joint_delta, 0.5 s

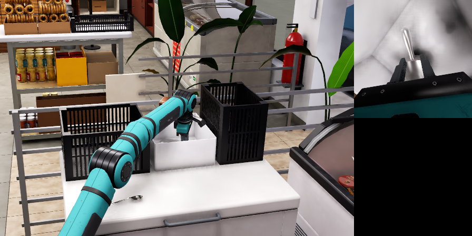R joints -3 47 41 5 75 -103, 1137 81 848, 27 10 -96, -92 -26 -28, 34. Camera -586 -835 1756, 81 45 -38, 50 -87 3

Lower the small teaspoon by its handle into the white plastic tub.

R509387599530571416500
